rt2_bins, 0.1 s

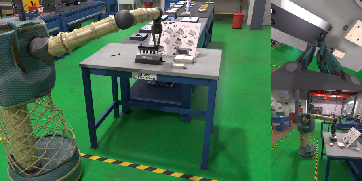R 861 -428 159, -5 -4 -100, 60 -80 0, 11. Base. Camera -621 -1765 706, 62 66 -42, 72 -69 -3

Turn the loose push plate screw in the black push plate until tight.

0 128 130 128 128 129 89 255 128 128 128
